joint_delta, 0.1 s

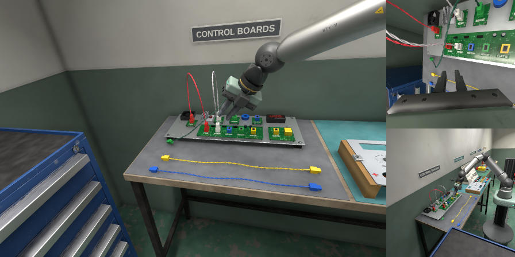R joints 101 42 67 103 141 -30 60, 461 -434 142, 56 -15 -82, -83 -19 -53, 20. Torso joints 431. Base. Camera 384 162 438, 27 -83 -49, -96 -25 -10

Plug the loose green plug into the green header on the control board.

R407451430488511497725500 B500500500
